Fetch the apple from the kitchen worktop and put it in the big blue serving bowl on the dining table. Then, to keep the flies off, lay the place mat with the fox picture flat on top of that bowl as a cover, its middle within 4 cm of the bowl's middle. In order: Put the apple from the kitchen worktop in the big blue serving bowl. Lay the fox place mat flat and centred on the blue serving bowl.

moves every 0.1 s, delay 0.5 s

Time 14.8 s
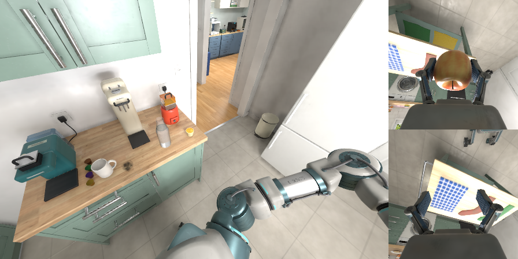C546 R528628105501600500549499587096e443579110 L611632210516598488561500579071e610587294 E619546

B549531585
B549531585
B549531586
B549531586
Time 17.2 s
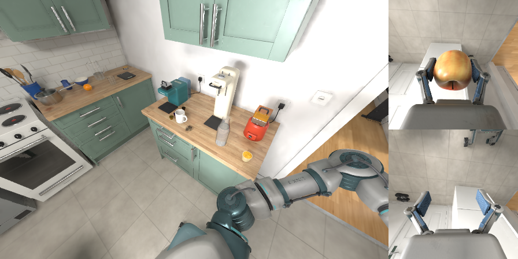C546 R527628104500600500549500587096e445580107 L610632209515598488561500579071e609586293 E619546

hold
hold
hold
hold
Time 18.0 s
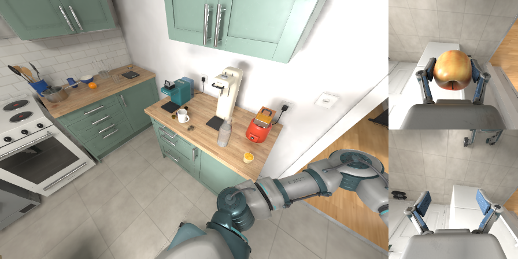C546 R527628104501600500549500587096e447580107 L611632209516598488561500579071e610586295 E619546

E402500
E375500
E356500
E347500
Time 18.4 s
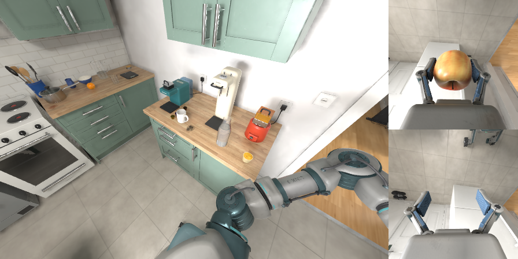C546 R530628105501600500547500588096e450580106 L611632211516598488560500580071e609587297 E618546

E350500
E363500
E386500
E417500
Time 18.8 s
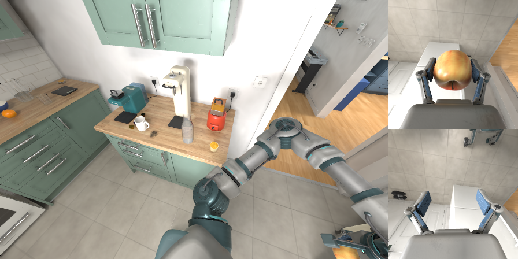C546 R579628128500600500507500600096e505580097 L609632258519598496522500598071e572587336 E594546

E452500
hold
hold
hold
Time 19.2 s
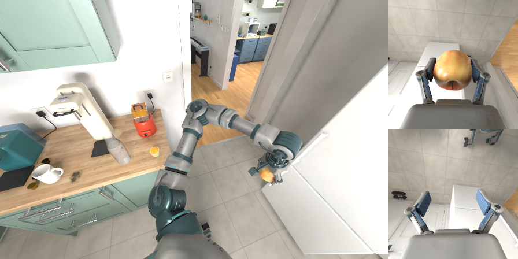C546 R624628194500600500447500585096e583580125 L572631317518598508460500592071e496586358 E558546

hold
hold
hold
R499497499502501500500 L499499500498499499500
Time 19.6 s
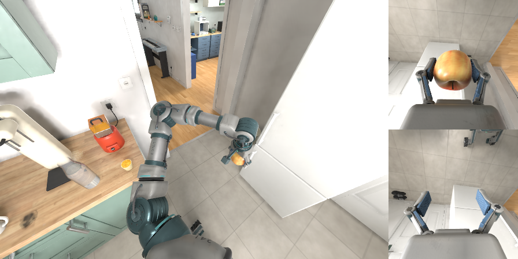C546 R629628222500600501430500571096e604580146 L551631331516598512441500581071e468586354 E545546

R499495498504501501500 L501500500494498498500
R500493497508502503500 L503500500489497497500
R501492496512503504500 L505501501485496496500
R502492496516503506500 L508501502480494493500
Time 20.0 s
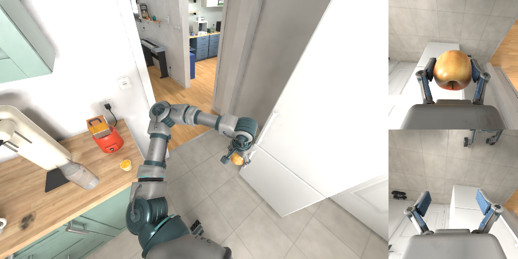C546 R629628223500600501430500571096e604580147 L550631331516598512440500580071e467586354 E545546

R502492497519503508500 L512500502475492491500
R501494500522501511500 L515497504471490489500
R500497504524500513500 L518494507469489487500e488527507
R498501510524498514500 L519490509469488485500e488528506
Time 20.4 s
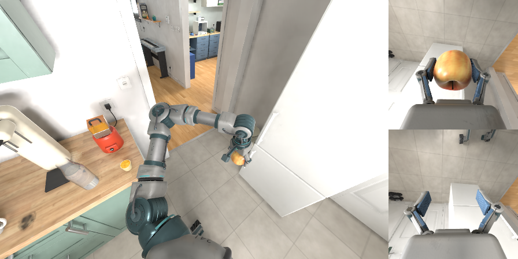C546 R629626222497600510431491572096e604584143 L552632331519598501438511578071e467589355 E545546

R495503516523496514500 L520487511470488484500e490528505
R492504520522494514500 L519484514472488483500e491528504
R490503523521493514500 L519481515473487483500e493527503
R489504527520492514500 L519480516474487483500e495527502
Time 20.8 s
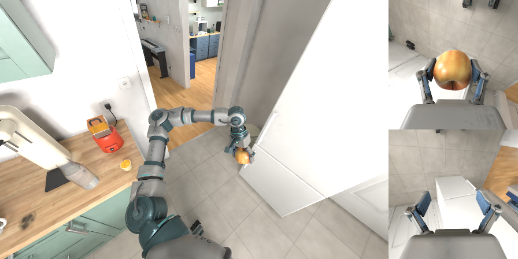C546 R631624222485591539437461567096e607607136 L558632333533589468433546558071e463599358 E545546

R487505530519491515500 L519479517475487483500e496525501
R484504531518491515500 L518478518476487483500
R483504532517491515500 L517477517477487484500
R481505532516491516500 L516478516477487484500
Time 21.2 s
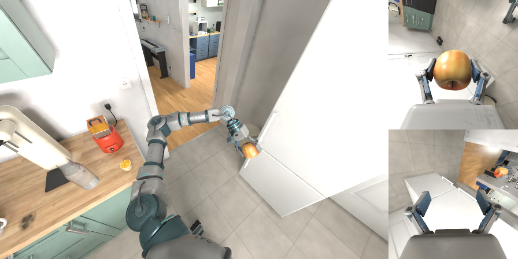C546 R629626229464567565445429543096e611636142 L567627338558558443441578520071e458610360 E545546

R479505532515492517500 L515477516477487485500
R479506530514493517500 L513478515477488485500
R478507529513493517500 L511479514476488486500
R478508528512494518500 L509480512476489487500
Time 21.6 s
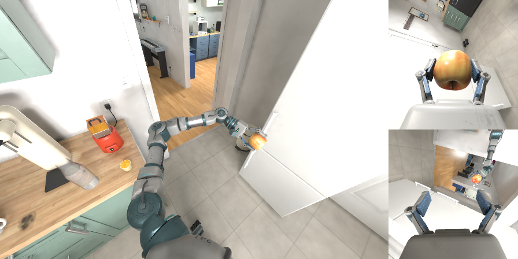C546 R624628242443538573459410514096e612650149 L576618345579520442461590479071e456620361 E545546

R478510526511495519500 L507481511476489487500
R478512523509496520500 L504483510475489488500
R479514521508498521500 L502485510474490488500
R480516519507500522500 L498486509473491489500
